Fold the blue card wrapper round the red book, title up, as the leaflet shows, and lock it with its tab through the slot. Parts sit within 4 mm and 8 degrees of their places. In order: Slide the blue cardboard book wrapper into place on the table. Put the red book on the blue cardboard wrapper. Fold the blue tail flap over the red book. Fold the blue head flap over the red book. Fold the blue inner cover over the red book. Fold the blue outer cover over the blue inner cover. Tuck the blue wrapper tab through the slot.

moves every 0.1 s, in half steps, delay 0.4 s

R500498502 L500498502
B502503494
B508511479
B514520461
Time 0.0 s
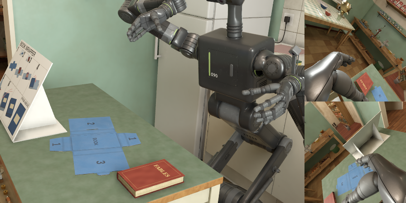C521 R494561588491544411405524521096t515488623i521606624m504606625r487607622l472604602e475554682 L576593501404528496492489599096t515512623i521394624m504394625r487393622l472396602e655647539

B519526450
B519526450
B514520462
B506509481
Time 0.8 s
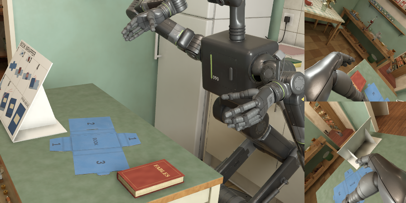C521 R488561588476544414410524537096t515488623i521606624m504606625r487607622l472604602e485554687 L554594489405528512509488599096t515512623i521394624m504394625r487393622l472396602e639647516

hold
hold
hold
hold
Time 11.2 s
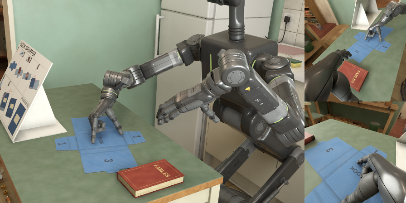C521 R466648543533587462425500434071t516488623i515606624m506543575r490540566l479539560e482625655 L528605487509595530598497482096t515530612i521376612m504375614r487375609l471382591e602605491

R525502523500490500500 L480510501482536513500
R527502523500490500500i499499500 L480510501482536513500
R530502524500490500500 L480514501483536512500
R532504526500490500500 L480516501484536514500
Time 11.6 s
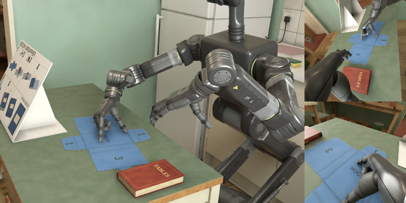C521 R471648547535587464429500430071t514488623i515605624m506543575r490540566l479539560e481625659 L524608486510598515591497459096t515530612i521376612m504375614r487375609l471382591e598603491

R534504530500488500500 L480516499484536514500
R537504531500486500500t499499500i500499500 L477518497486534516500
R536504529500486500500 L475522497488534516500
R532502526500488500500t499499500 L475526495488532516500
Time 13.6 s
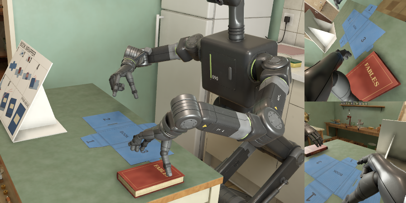C521 R477622590520578441431469435071t515488623i515606624m506543575r490540566l479539560e493611713 L506637480486599491553500415096t515530612i521376612m504375614r487375609l471382591e586612497

hold
R502498502
hold
hold
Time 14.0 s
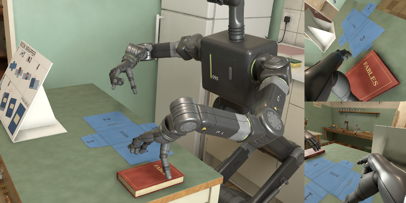C521 R476620593518577439431466437071t515488623i515606624m506543575r490540566l479539560e495609715 L505638480486599491553500415096t515530612i521376612m504375614r487375609l471382591e586612497

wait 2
L502510500t500497502i500504503m500504503r500502502l500503503
L502522500t500495503i500506504m500506504r500504504l500505505
L502536500i500506504m500506504r500504504l500505505
L502538502i500506504m500506504r500505504l500505504
L502530502t500498501m500505503r500506504l500505504
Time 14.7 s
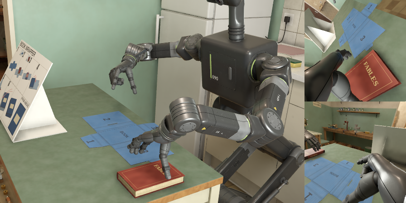C521 R476620593518577439431466437071t515488623i515606624m506543575r490540566l479539560e495609715 L505639480485599491553500415096t515530613i521376613m504376614r487375610l472382592e586612497

L502516502t500498501i500504503m500505503r500506504l500504503
Lt500497502i500505503m500505503r500506504l500504503
Lt500496502i500505503m500504503r500506503l500506504
Lt500496503i500505503m500504503r500506503l500506504
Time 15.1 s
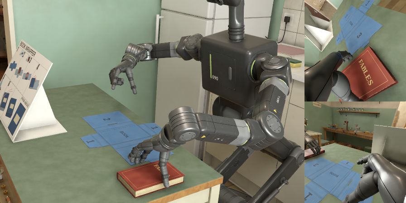C521 R476620593518577439431466437071t515488623i515606624m506543575r490540566l479539560e495609715 L505646480486599491553500415096t515525616i521384618m504384620r487382615l472389598e587615498

Lt500496503i500505503m500505503r500506503l501505503
Lt500496502i500500499m500506502l501503502
L502498500498500500500t500493503i500500499m500506501r500504501l500504502
Lt500498501i500499499m500505500r500505500
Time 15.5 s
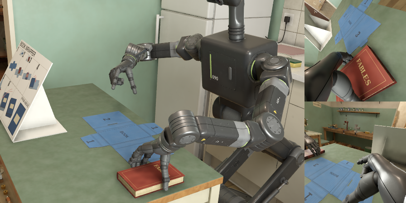C521 R476620593518577439431466437071t515488623i515606624m506543575r490540566l479539560e495609715 L505647480485599491553500415096t515521618i521389621m504389623r488389619l472396602e587616498

Lt500493502i500505502m500502500l500499499
Lt500478505i500513505m500506501r500504501
Lt501464505i500519506m500510502r500507502
Lt501462504i500519505m500513502r500509502
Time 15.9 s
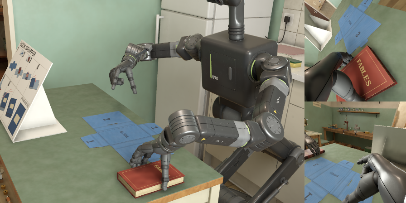C521 R476620593518577439431466437071t515488623i515606624m506543575r490540566l479539560e495609715 L505646480485598490553500415096t515518620i521389621m504394625r488394621l472401605e587616498

Li500520505m500514502
Lt500464503
hold
L499494506
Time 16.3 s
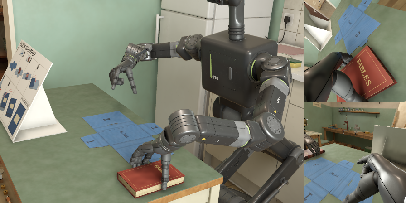C521 R476620593518577439431466437071t515488623i515606624m506543575r490540566l479539560e495609715 L506646480485598490553500415096t515514622i521391622m504393625r487394621l472399603e587616498

L497488510
L494478519
L493468525t497465502i500522505m501516501
L488464544
L481464565t494466502r501511503e496502503
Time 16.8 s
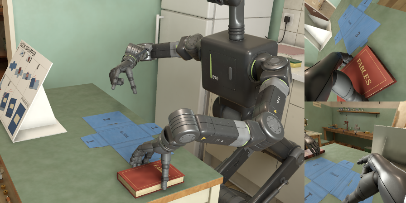C521 R476620593518577439431466437071t515488623i515606624m506543575r490540566l479539560e495609715 L505646480486599490553499415096t517513622i521390622m504392625r487393621l472399603e587615498

L472470589e491508505
L467474601r502506502e483510510
L464478610t494467502r501508502e474514518
L465480614e468512520
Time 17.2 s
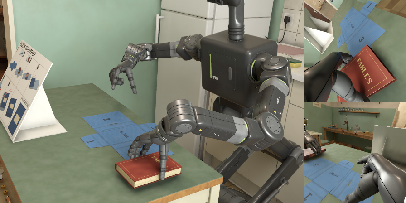C521 R476620593518577439431466437071t515488623i515606624m506543575r490540566l479539560e495609715 L503640488485598490553499415096t518513623i521390622m504392625r487392620l472399603e587616498

L463486616502502502500e463514523
L463492616e459514528
L461498616e456514532
L461500618
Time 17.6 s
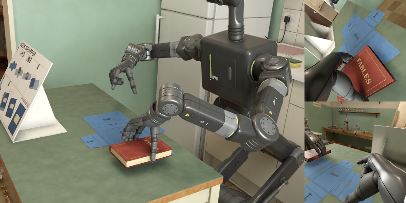C521 R476620593518577439431466437071t515488623i515606624m506543575r490540566l479539560e495609715 L496636509486598490553499415096t515513623i521390622m504391625r488391621l472399603e582618501

L463506618
L465508614t495468503m501518502r501510503
L472512591
L481514567
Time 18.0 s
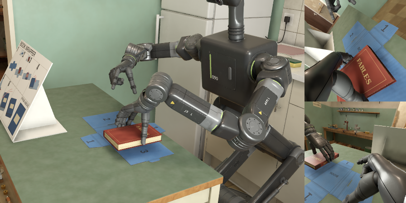C521 R476620594518577439431466437071t515488623i515606624m506543575r490540566l479539560e495609715 L488636532485598491553500415096t515512623i521390622m504391625r488391621l472399603e574621507

L491512538
L495510523
Lt498467503i499521505m500517501r500511503
hold
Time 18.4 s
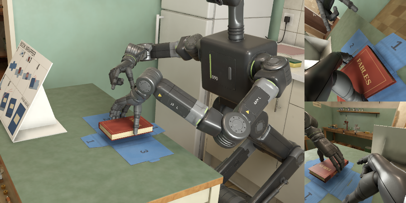C521 R476620594518577439431466437071t515488623i515606624m506543575r490540566l479539560e495609715 L482639550485598491553500415096t514514622i521391622m505392625r488392621l472399603e566623514

L504496499
hold
hold
hold
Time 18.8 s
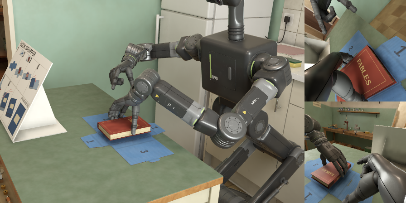C521 R476620594518577439431466437071t515488623i515606624m506543575r490540566l479539560e495609715 L481641553485598491553500415096t514514622i521391622m505392625r488392621l472399603e566624516

Lt498468503
L504494499
hold
hold
L504494499
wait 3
Lt498469503m500517502r501511503
hold
L502496500
L502500500
L502506498
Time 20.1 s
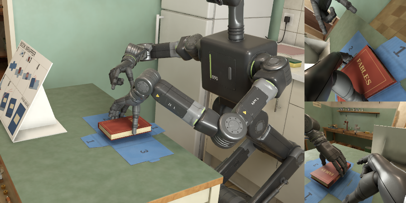C521 R476620594518577439431466437071t515488623i515606624m506543575r490540566l479539560e495609715 L481641553485598491553500415096t515514622i521391622m504392625r488392622l472399603e566624515

L504512497
L504514497
L504512499
L502508500t496470503
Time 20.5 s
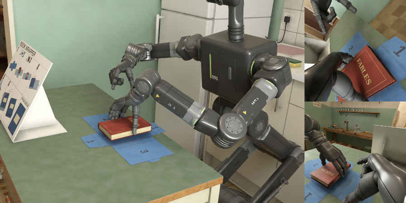C521 R476620594518577439431466437071t515488623i515606624m506543575r490540566l479539560e495609715 L481641553485598491553500415096t515514622i521391622m504392625r488393622l472399603e566625516

L502504500
L502502500
hold
hold
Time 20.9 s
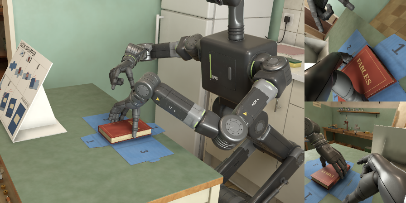C521 R476620594518577439431466437071t515488623i515606624m506543575r490540566l479539560e495609715 L481644553485598491553500415096t515514622i521391622m504392625r488393622l472399603e567626516

L504498499
L502500500t496478504i500516505m500513502r500508502l500501501
Lt499493502i500505502m500504501r500503501l500500501
Lt500501500i500500499m500499500r500499500l500499500
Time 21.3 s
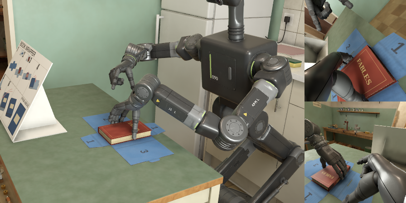C521 R476620594518577439431466437071t515488623i515606624m506543575r490540566l479539560e495609715 L481645553485598491553500415096t515514622i521391622m504392625r488393622l472399603e567626516

Li500499499m500498499r500498499l500497498
L504498497t501499500i500498498m500497498r500497499l500499499
Lt501500500i500497499m500497498r500497498l500498499
Lt500503498i500494496m500495496r500495497l499491494
Lt500509494i500488492m500491493r500491494l499486490
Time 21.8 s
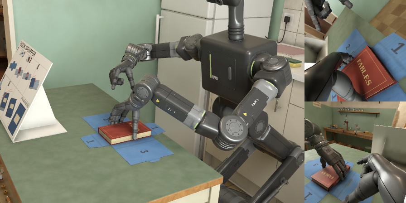C521 R476620594518577439431466437071t515488623i515606624m506543575r490540566l479539560e495609715 L481646553485598491553500415096t515518621i521390621m504391625r488391622l472398604e567626516

Lt500510493i500488491m500490493r500493495l499484487
Lt500507495i500493495m500494496r500494495l499489490
Li500499500l499494494
Lt499500500i500503503r500498498l499498498
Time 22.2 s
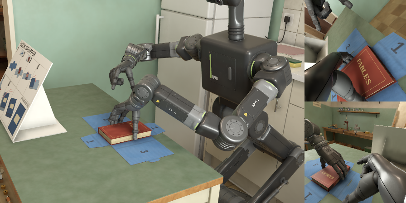C521 R476620594518577439431466437071t515488623i515606624m506543575r490540566l479539560e495609715 L481646553485598491553500415096t516520619i521383617m504385621r488386618l472393600e567627516

Li500504503
L502496500
L502490500
L502474500l500498498
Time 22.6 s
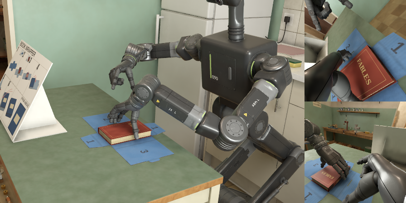C521 R476620594518577439431466437071t515488623i515606624m506543575r490540566l479539560e495609715 L481646553485598491553500415096t516527615i521377613m504379617r487380613l472385594e567627516

L502456500
L504448499502496500500
L506450497504490497500
L507458493509478495500
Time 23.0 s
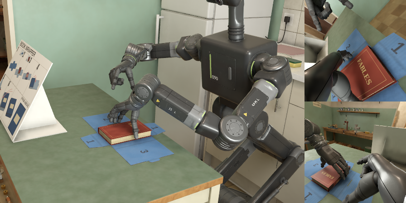C521 R476620594518577439431466437071t515488623i515606624m506543575r490540566l479539560e495609715 L481644553485598491553500415096t515526615i521380615m504379617r487379613l472385594e567626516

L507464491515470492500
L509472491517466490500
L511476490517464492500
L511478490519464493500
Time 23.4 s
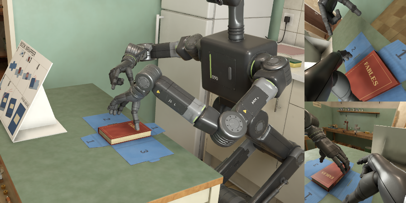C521 R476620594518577439431466437071t515488623i515606624m506543575r490540566l479539560e495609715 L482635553487599493558502419096t515526615i521380615m504379617r487379613l472385594e565622515

L511480488520464495500
L511482488518466496500
L511484490516470496500
L507488495510482499500
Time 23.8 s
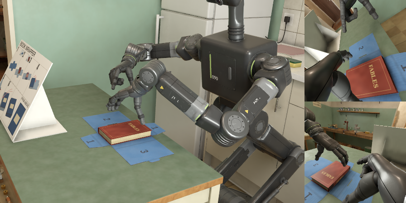C521 R476620594518577439431466437071t515488623i515606624m506543575r490540566l479539560e495609715 L483630551494600502576506436096t515526615i521380615m504379617r487379613l472385594e567622513

hold
hold
hold
Li500501501m500501500
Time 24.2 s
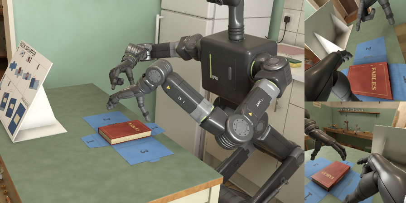C521 R476620594518577439431466437071t515488623i515606624m506543575r490540566l479539560e495609715 L485627550495599512587510453096t515526615i521380615m504379617r487379613l472385594e570624512

Lt500498502i498503503m500514502r500505502
Lt503493505i497508506m500546498r500532505l500513508
Lt502489507i495512507m501565478r501570485l504550509
Lt502489506i496512506m502558458r502570461l506571486
Lt500492503m502532461r502544451l505558458
Lt498495501r501513471l502526458
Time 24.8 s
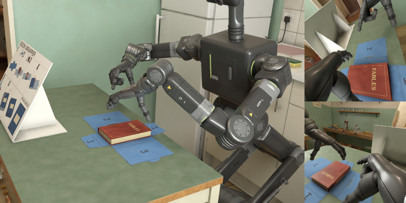C521 R476620594518577439431466437071t515488623i515606624m506543575r490540566l479539560e495609715 L485627550495599512588510453096t515525616i520381617m504388618r488383614l472386595e570624512

Lm501502493r501502490l501504476
Lt499500500r501500498
Lr501500498l501499497
Lr500500498
